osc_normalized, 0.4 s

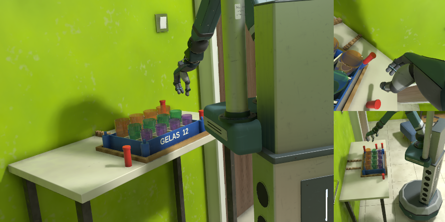R 591 134 151, 10 -7 -99, 94 34 7, 34, tips 15 23 124, 21 72 125, 4 71 125. Base. Camera -848 504 411, 96 -19 -22, -22 -97 -8

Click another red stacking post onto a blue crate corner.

[-0.073, -0.244, -0.028, -0.300, -0.064, 0.266, 0.31, 0.000, 0.000, 0.000, 0.000, 0.000, 0.000, 0.000, 0.000, 0.000, 0.000, 0.000, 0.000]
